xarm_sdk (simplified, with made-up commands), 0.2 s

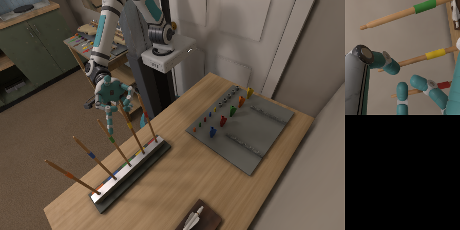R 424 -546 313, 96 -26 -6, 22 92 -33, 24, tips 0 -20 133, 113 -37 129, 12 16 132, -12 16 133, -112 -37 129. Base. Camera 837 -693 718, -49 42 -76, 74 66 -11
arm.set_servo_cartesian([423.7, -545.7, 313.4, -100.6, 70.7, -114.9])
arm.set_gripper_position(127)
arm.move_thumb(0.0, -19.7, 132.7)
arm.move_index(112.6, -36.6, 129.4)
arm.move_middle(11.7, 16.0, 132.4)
arm.move_ring(-11.8, 15.9, 132.6)
arm.move_little(-112.3, -36.5, 129.2)
base.move(0.0, 0.0, 0.0)

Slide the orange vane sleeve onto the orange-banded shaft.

arm.set_servo_cartesian([438.1, -536.5, 373.7, -97.5, 63.3, -113.0])
arm.set_gripper_position(126)
arm.move_thumb(0.0, -19.8, 132.7)
arm.move_index(112.8, -36.8, 129.6)
arm.move_middle(11.3, 16.0, 132.4)
arm.move_ring(-12.1, 16.0, 132.6)
arm.move_little(-112.4, -36.6, 129.2)
